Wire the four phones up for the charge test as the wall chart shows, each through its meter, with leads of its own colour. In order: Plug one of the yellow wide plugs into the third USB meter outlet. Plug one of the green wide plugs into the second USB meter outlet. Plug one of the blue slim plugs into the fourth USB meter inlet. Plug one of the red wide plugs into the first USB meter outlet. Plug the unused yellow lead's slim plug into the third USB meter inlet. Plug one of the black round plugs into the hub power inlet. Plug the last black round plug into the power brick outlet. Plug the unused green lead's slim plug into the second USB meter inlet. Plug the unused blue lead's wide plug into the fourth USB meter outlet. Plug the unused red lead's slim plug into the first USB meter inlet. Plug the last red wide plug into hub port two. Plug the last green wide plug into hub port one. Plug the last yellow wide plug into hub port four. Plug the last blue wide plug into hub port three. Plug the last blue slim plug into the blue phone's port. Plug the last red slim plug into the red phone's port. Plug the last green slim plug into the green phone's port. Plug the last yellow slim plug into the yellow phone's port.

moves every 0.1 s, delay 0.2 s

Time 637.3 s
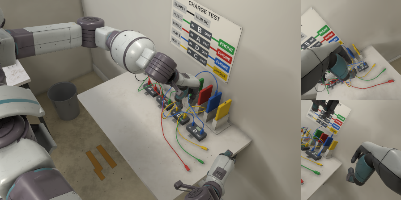C546 R572731383536582545551442564010t524537633i526580635m509554593e504637256 L538700440500600500420500440017t521469654i523415655m508446593e438664508

R485514512493507508500t500499500i500499500 L494517498488501493500t500498500i500501500m501500500
R479519517491508510500 L491522499484502491500t501494499i501505499m501500499
R478519517490508510500i500499500e516502517 L491520500482502490500t500498500i500502500m500499500
R477520517489509511500t500503499i500496499m500500499e518505520 L491522498482501489500t500497499i500502500
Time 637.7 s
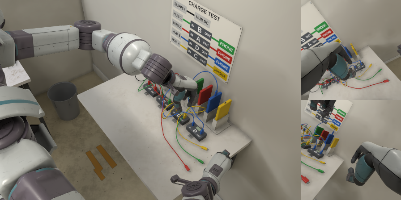C546 R568735385533586538558450564010t524536633i526579635m509554593e506637258 L537704438506599490419499441015t521467654i523417655m509446593e434669510

R477521516489509512500t500502500i500499500m500500501e519507522 L492523496482501489500t500493498i500506499m500500498e457535512
R478521516490509512500i500501500m500500501 L492524495482502489500t500501500i500501500m500501500
R479520516490509511500 L492522497482502489500m500500501
R478522516490509511500 L491525497482501490500t500504501
